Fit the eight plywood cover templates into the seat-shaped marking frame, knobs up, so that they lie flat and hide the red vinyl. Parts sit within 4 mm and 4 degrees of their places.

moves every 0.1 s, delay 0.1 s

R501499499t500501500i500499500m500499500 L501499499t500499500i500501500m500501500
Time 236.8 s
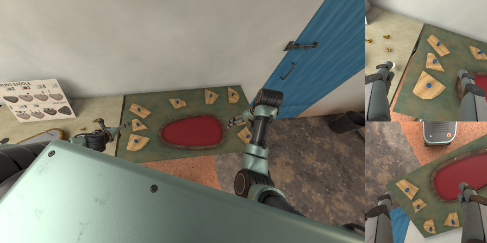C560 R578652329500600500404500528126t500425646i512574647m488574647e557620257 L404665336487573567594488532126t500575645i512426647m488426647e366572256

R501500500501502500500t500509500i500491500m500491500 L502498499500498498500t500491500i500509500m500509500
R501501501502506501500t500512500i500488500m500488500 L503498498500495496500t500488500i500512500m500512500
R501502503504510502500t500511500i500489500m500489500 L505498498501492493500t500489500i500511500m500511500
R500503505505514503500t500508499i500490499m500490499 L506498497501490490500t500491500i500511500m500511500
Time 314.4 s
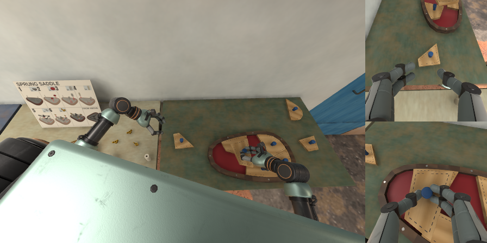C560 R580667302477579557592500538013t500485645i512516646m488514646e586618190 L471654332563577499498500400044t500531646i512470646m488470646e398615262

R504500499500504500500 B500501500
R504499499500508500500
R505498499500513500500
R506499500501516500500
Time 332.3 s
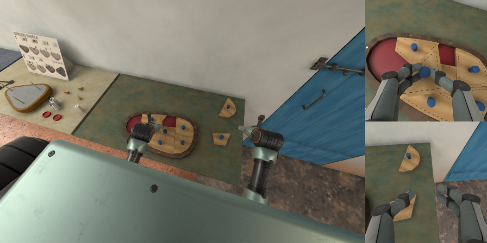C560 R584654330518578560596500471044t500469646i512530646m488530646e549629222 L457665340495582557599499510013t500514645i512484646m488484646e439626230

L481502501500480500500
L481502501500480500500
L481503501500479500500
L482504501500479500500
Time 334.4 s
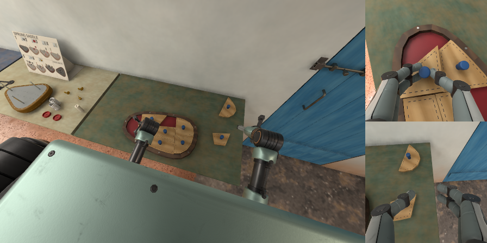C560 R584654329518578560596500471044t500469646i512530646m488530646e549629222 L437677342458582539567499574013t500514645i512484646m488484646e439629242

L504505498502501499500
L501505498
L500506499
L500506500
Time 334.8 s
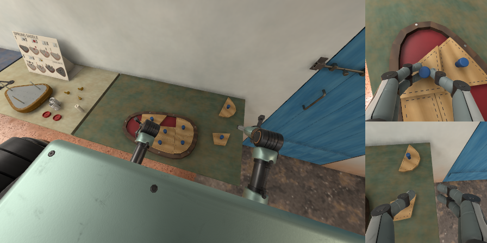C560 R584654330518578560596500471044t500469646i512530646m488530646e549629222 L438679341460582541568496574013t500514645i512484646m488484646e440628241

L500506500
L500505499
L501503498
L501502498
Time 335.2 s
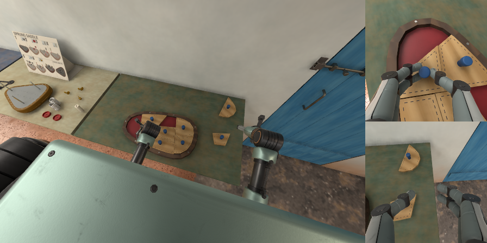C560 R584654329518578560596500471044t500469646i512530646m488530646e549629221 L438682341460582541568496573013t500514645i512484646m488484646e440628241

hold
L500500499
hold
hold
hold
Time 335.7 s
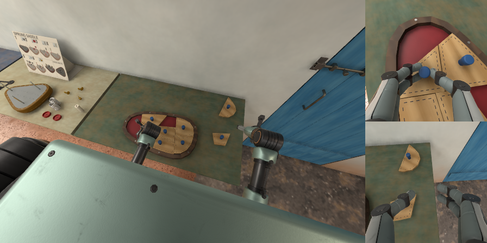C560 R584654330518578560596500471044t500469646i512530646m488530646e549629222 L439683341460582541568496574013t500514646i512484646m488484646e440628241

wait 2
L500500499t500492497i500507497m500506498
Lt500499500i500501500m500501500
Lt500502500i500499500m500498500
Lt500503500i500497500m500497500
Lt500504500i500496500m500496500
L500499500t500510500i500492500m500492500
Lt500514499i500487500m500486500
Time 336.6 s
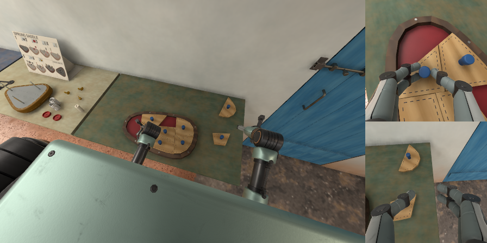C560 R584654330518578560596500471044t500469646i512530646m488530646e549629222 L439683341460582541568496574020t500518646i512480646m488481646e440628241

Li500491500m500486500
Lt500507500m500493500
L499497499
L499486499
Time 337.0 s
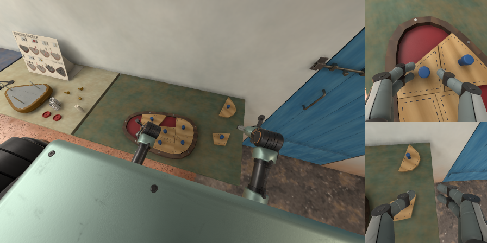C560 R584654330518578560596500471044t500469646i512530646m488530646e549629222 L439682341460582541568496574044t500531645i512471647m488468646e440628241

L500474499m500502500
L503466503501501501500
L505466508501503503500
L504474517501505505500
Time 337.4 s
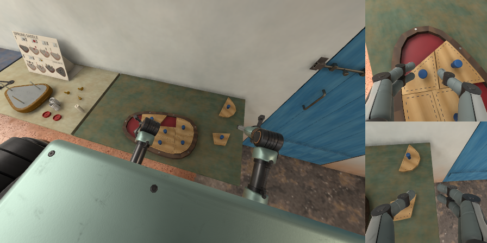C560 R584654330518578560596499471044t500469646i512530646m488530646e549629222 L439672342459581542569496573044t500532646i512470647m488470646e441628241

L502485522501505506500
L500494517501504504500
hold
L499499499501500500500
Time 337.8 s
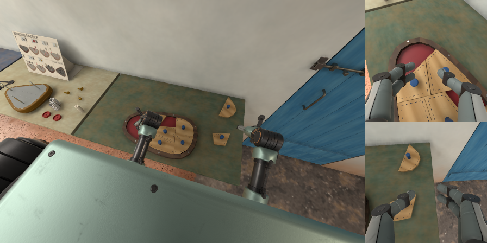C560 R584654329518578560596500471044t500469646i512530646m488530646e549629221 L440667349457578546573500568044t500532646i512470647m488470646e444629246

hold
hold
B500499499
B503493494
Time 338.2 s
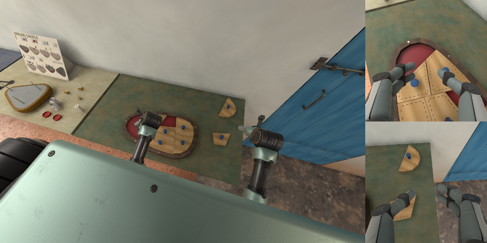C560 R584654330518578560596500471044t500469646i512530646m488530646e549629222 L440666349457578546573500569044t500532646i512470647m488470646e444629246

B507482485
B512468474
B516455463
B519446455
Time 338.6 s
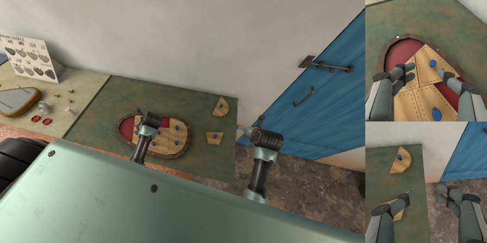C560 R586653330519578560596499471044t500469646i512530646m488530646e550629222 L442667349458578546573499569044t500532646i512470647m488470646e444629245

B521440450
B522439449
B522440449
B519445453
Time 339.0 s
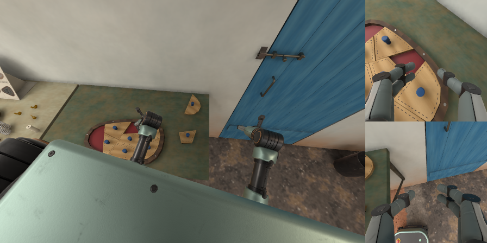C560 R584654329518578560596500471044t500469646i512530646m488530646e545629222 L440667349457578546573500569044t500532646i512470647m488470646e439629244

B517452459
B513462467
B510474477
B505487489
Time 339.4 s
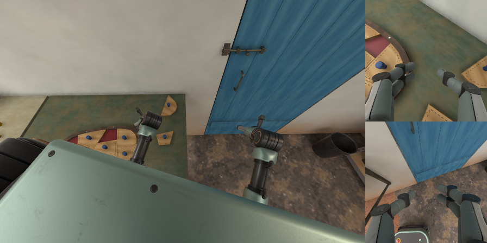C560 R583654329518578560596500472044t500469646i512530646m488530646e546629221 L439666349456577546573500569044t500532646i512470647m488470646e440629245

hold
hold
hold
hold
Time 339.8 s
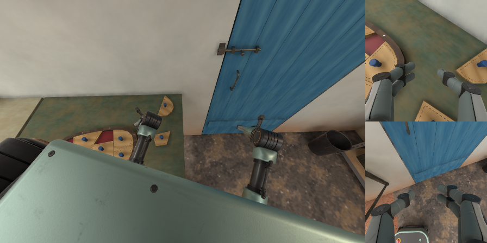C560 R584653329518578560596499471044t500469646i512530646m488530646e550629221 L440667349457578546573499569044t500532646i512470647m488470646e445629246

hold
hold
hold
hold
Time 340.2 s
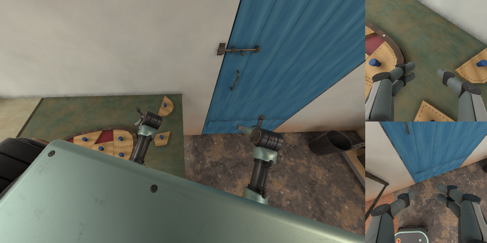C560 R584654330518578560596500471044t500469646i512530646m488530646e548629222 L440666349457578546573500569044t500532646i512470647m488470646e443629246

hold
hold
L508499508500503500500
L516499518501506501500
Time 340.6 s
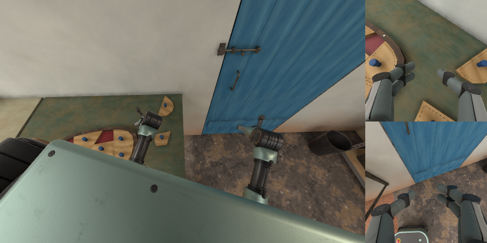C560 R584654329518578560596499471044t500469646i512530646m488530646e549629222 L440667349457578546573500568044t500532646i512470647m488470646e444629246

L524499529501510501500
L528500535501512501500
L532501541501513500500
L534503543501514500500
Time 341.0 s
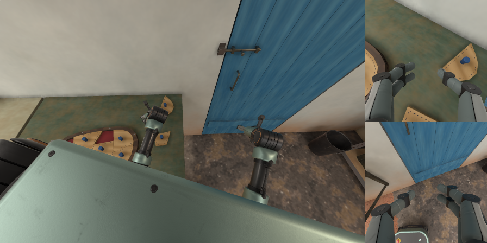C560 R584654330518578560596500471044t500469646i512530646m488530646e549629221 L450667362463577552582500558044t500532646i512470647m488470646e449629253

L534505545501515500500
L532507543502514501500
L527510540502512500500
L521513532501510500500
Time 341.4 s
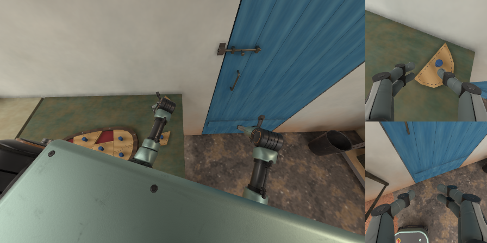C560 R584654329518578560596500471044t500469646i512530646m488530646e549629221 L464670381473575560591500541044t500532646i512470647m488470646e456627268

L512514522501507500500
L505512513
L500507505
hold
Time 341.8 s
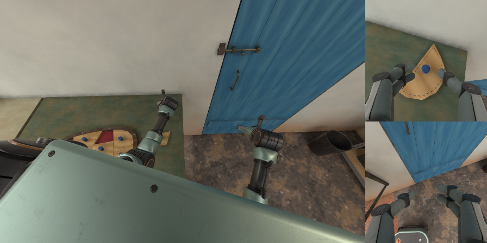C560 R584654329518578560596500471044t500469646i512530646m488530646e549629221 L469675389478575562594500533044t500532646i512470647m488470646e457625277

L500499499
L500498499500501500500
L500499499
hold
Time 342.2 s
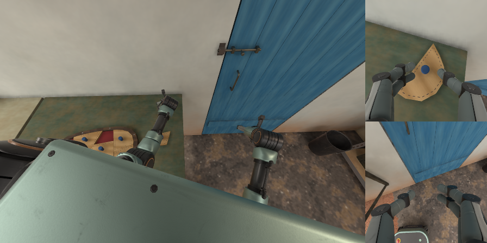C560 R584654329518578560596500471044t500469646i512530646m488530646e549629221 L469675390478575563595500532044t500532646i512470647m488470646e457625277

hold
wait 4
L499507502t500495500i500504500m500503501
L498515505500499499500i500505500m500504501
L497518506t500495500m500504500
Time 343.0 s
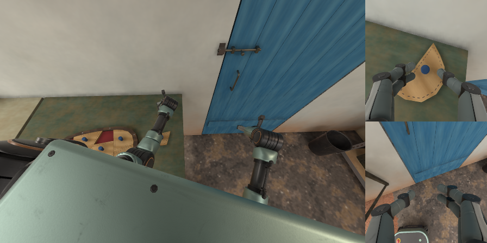C560 R584654329518578560596500471044t500469646i512530646m488530646e549629221 L469678390478575563595500533041t500529646i512472647m488471647e457624278

L497516505t500494500i500505500m500505500
L498512504t500495500i500505500m500506500
L499508502t500495500i500505500
Lt500495500i500505500m500505500
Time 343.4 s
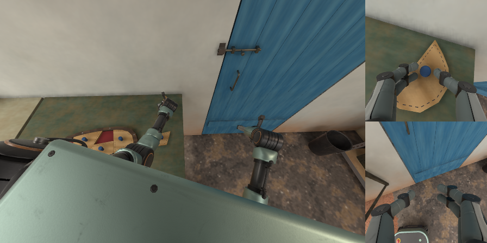C560 R584654329518578560596500471044t500469646i512530646m488530646e549629221 L468685393478575562594500533027t500522646i512478647m488478647e456623282

Lt500495500i500505500m500506500
L500499499t500495500i500505500m500506500
Lt500495500i500505500m500506500
Lt500497500i500502500m500506500
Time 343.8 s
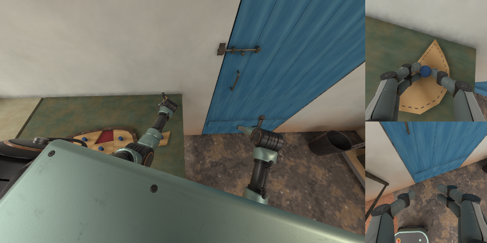C560 R584654329518578560596500471044t500469646i512530646m488530646e549629221 L468685393478575562594500533018t500518646i512483647m488483647e456623282

Lt500500499i500500499m500506500
Lt500495498i500504499m500503499
Lt500488495i500509497m500507496
Lt500485495i500510497m500508496
hold
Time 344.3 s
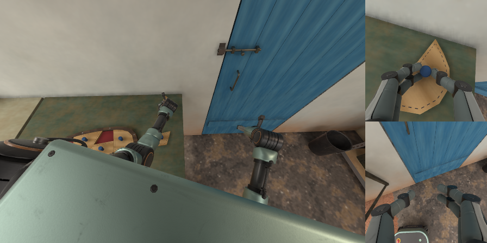C560 R584654329518578560596500471044t500469646i512530646m488530646e549629221 L468685393478575562594500533014t500516645i512484646m488486646e456623282

Li500510497
Lt500488495m500509497
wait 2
Lt500487495i500511496m500510496
L499498500
Lt500486494i500512496
Lm500511496
hold
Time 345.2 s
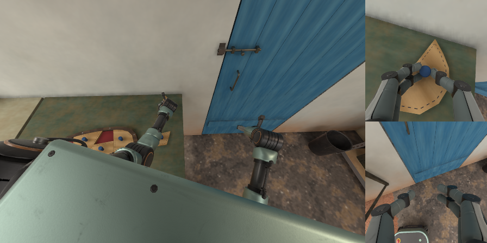C560 R584654329518578560596500471044t500469646i512530646m488530646e549629221 L468685393478575562594500533014t500515645i512484647m488486647e456623282

Lt500485494
L500491498i500513495m500512495
L501477497t500485493
L502470492500504500500t500484493
L502473486500509500500i500514495m500513495
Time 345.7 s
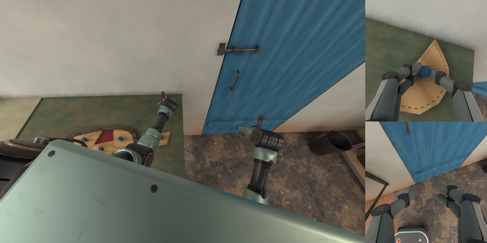C560 R584654329518578560596500471044t500469646i512530646m488530646e549629221 L468681392478575562594499533013t500515645i512484646m488486646e456623281

L502481480500514501500t500483493
L502486477501518500500
L502490476500519500500
L502492476500520500500
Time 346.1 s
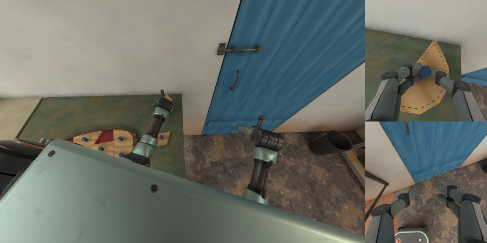C560 R584654329518578560596500471044t500469646i512530646m488530646e549629221 L469673386490575565599500516013t500515645i512484646m488486646e452627271

L502493476500520500500
L502495476500520500500
L502496476500520500500
L502496475500520500500
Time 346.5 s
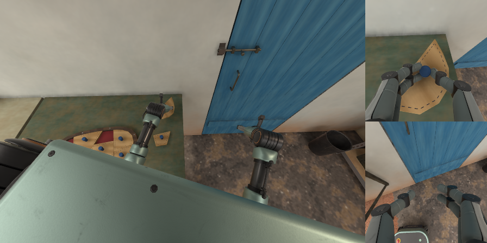C560 R584654329518578560596500471044t500469646i512530646m488530646e549629221 L471670376508575566599500487013t500515645i512484646m488486646e443629261

L502496475500520500500
L503496476500520500500
L503497476500520500500
L503497476500520500500
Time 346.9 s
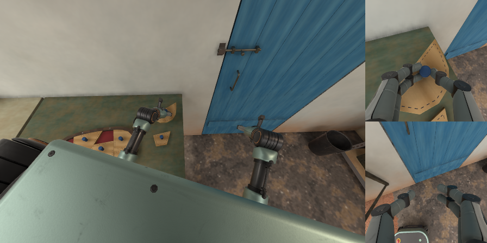C560 R584654329518578560596500471044t500469646i512530646m488530646e549629221 L472669366526575561592500460013t500515645i512484646m488486646e433629255

L502497476500520499500
L502497477500519499500
L503497477500519500500
L504497477500520500500
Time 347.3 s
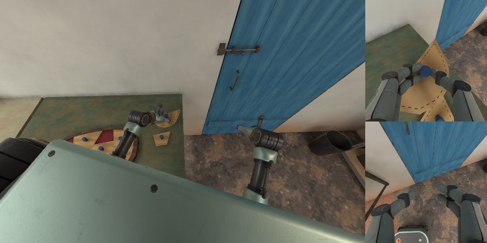C560 R584654329518578560596500471044t500469646i512530646m488530646e549629221 L474668356542575551577500436013t500515645i512484646m488486646e422627252

L503498476499520500500
L503498476499520500500
L503498477500520500500
L503498477500520500500
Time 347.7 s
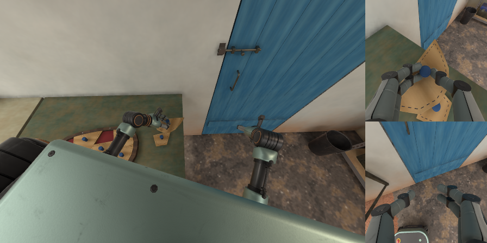C560 R584654329518578560596500471044t500469646i512530646m488530646e549629221 L475667347554575537556500417013t500515645i512484646m488486646e415624251

L503498477500520500500
L504498477500520500500
L504498476500519500500
L504498477499519500500
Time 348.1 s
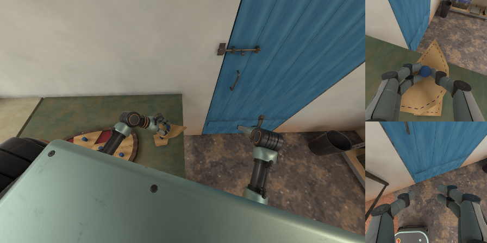C560 R584654329518578560596499471044t500469646i512530646m488530646e549629221 L477667337563575520530500405013t500515645i512484646m488486646e410623252

L504498477499520500500
L504498478500520500500
L504499476500520500500
L504499476500520500500
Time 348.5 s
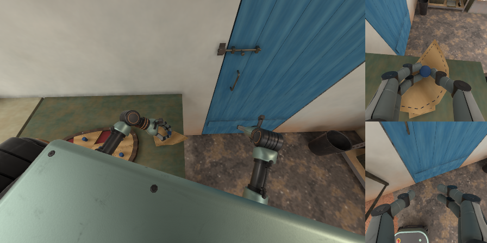C560 R584654329518578560596499471044t500469646i512530646m488530646e549629221 L479667327566575502503500400013t500515645i512484646m488486646e410623253

L504499478500518500500
L504499483500515500500
L502499488500510500500
hold
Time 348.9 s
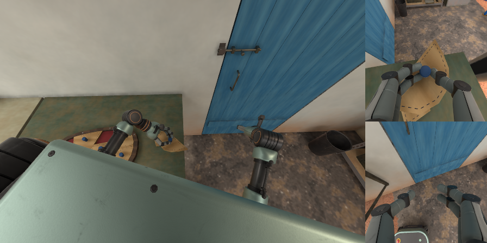C560 R584654329518578560596499471044t500469646i512530646m488530646e549629222 L480667318564575485477500403013t500515645i512484646m488486646e414624253

L500499497499501500500
hold
hold
B500502500
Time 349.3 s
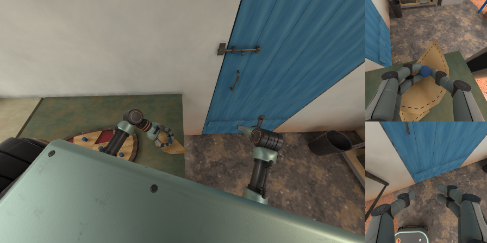C560 R584654329518578560596500471044t500469646i512530646m488530646e549629221 L480667317563575482473499404013t500515645i512484646m488486646e415624253

B499507500
B497514500
B495523500
B493531500
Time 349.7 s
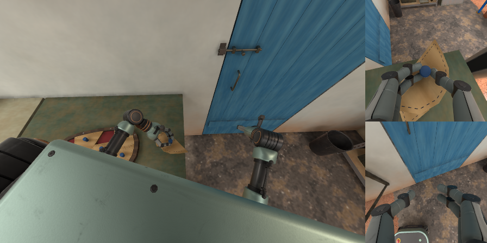C560 R584654329518578560596500471044t500469646i512530646m488530646e548629221 L480667317563576482474499404013t500515645i512484646m488486646e413624253

B491539500
B490545500
B489551499
B488556499
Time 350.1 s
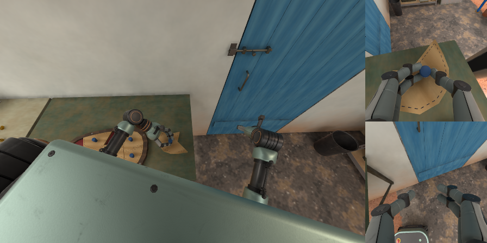C560 R584654329518578560596500471044t500469646i512530646m488530646e549629221 L480667317563575482474499404013t500515645i512484646m488486646e414624253

B487561500
B486566500
B486568500
B484573500
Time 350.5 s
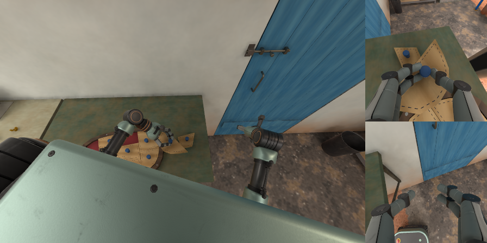C560 R584654329518578560596500471044t500469646i512530646m488530646e549629221 L480667317563575482474499404013t500515645i512484646m488486646e414624253

B484573500
B484575499
B485574499
B484573500
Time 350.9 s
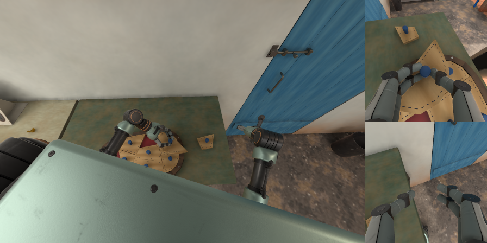C560 R584654329518578560596499471044t500469646i512530646m488530646e549629222 L480667317563575482474499404013t500515645i512484646m488486646e415624253

B485569500
B485568500
B487564499
B487559500
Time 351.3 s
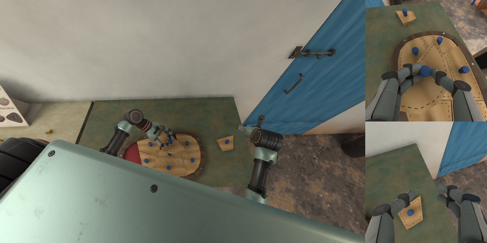C560 R584654329518578560596499471044t500469646i512530646m488530646e549629221 L480667317563575482474499404013t500515645i512484646m488486646e415624253

B488555500
B489548500
B492541500
B493536500
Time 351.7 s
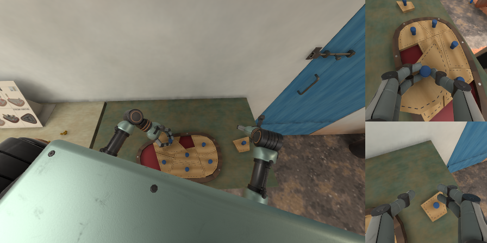C560 R585654329519578560596499471044t500469646i512530646m488530646e551629221 L481667317564575482474499404013t500515645i512484646m488486646e416624253

B494528500
B495520499
B497511500
hold
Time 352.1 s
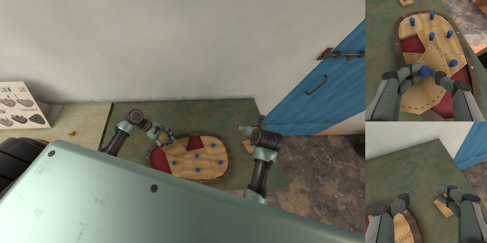C560 R585654329519578560596499471044t500469646i512530646m488530646e551629221 L481667317564575482474499404013t500515645i512484646m488486646e416625253

hold
hold
hold
hold
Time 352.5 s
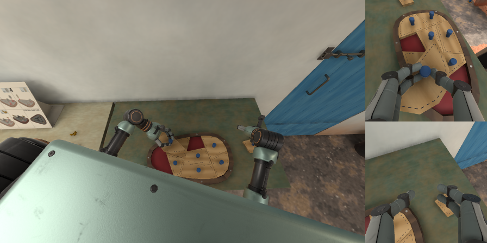C560 R584654330518578560596500471044t500469646i512530646m488530646e549629222 L480667317563575482474499404013t500515645i512484646m488486646e414625253

hold
hold
hold
hold
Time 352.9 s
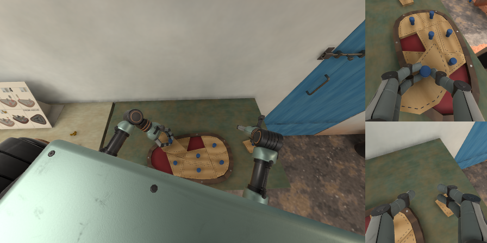C560 R584654329518578560596499471044t500469646i512530646m488530646e549629221 L480667317563575482474499404013t500515645i512484646m488486646e415624253

L496495493500504500500
L491492485500509500500
L485491478500513500500
L482493473500516500500
